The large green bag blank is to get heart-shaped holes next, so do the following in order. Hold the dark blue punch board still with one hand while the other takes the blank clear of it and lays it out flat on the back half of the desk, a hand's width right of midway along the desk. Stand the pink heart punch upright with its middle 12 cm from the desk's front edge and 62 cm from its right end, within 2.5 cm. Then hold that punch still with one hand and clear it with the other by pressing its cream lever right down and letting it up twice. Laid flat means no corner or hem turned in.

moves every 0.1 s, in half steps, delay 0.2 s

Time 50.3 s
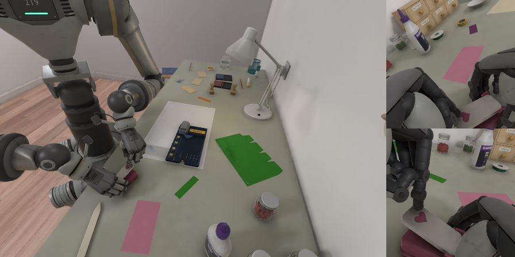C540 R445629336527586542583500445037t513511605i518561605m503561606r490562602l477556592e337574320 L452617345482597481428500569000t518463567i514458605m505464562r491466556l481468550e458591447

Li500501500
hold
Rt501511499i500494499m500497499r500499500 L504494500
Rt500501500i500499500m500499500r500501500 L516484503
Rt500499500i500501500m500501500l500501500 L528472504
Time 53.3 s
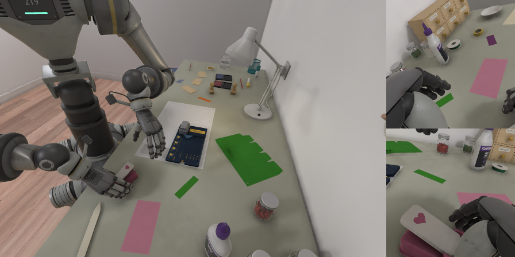C540 R445628335527586542583500445073t513497605i517582606m503582606r490581602l477580590e337573320 L466601348482597481428500569080t513511603i518411604m504410605r489410602l476412586e470586447

R480450469
R478448465
R472448462
R467448454
R469454456
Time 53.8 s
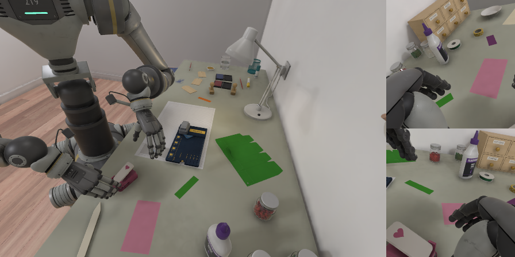C540 R439615327528586542583500445073t513497605i517582606m503582606r490581602l477580590e331564313 L466601348482597481428500569080t513511603i518411604m504410605r489410602l476412586e470586447

R476468465
R487482481
R496492492
hold
hold
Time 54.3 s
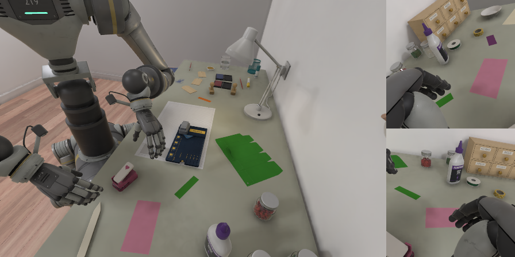C540 R433605318528586542583500445073t513497605i517582606m503582606r490581602l477580590e324554309 L465601348482597481428500569080t513511603i518411604m504410605r489410602l476412586e470586447

hold
hold
hold
hold
hold
